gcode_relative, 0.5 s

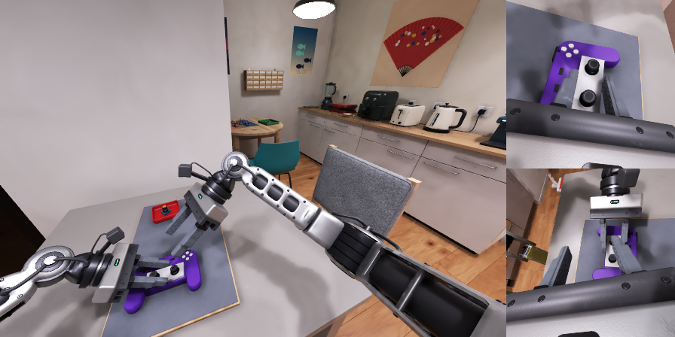R 405 121 188, -37 70 -61, 89 45 -2, 60. L 419 183 56, 17 -80 -57, -98 -21 0, 37. Base. Camera 130 -13 497, 87 -12 -47, -14 -99 0

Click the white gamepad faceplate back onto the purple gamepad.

T2 G91 G1 X-2.4 Y-0.2 Z-20.3 A0.0 B0.0 C0.0 S26.6
